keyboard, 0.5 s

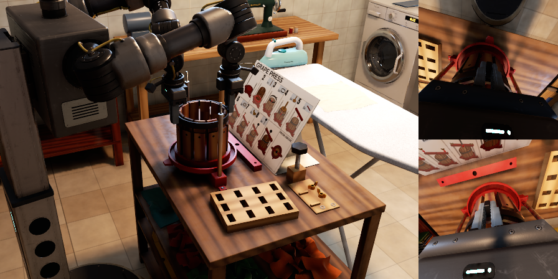R 76 674 1393, 1 100 0, 41 0 -91, 12. L -110 675 1309, 0 100 0, -41 0 91, 12. Base. Camera 1681, 0 50 87, 100 -1 0

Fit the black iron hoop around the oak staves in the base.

R> f13 x11 L> f13 s1 x11
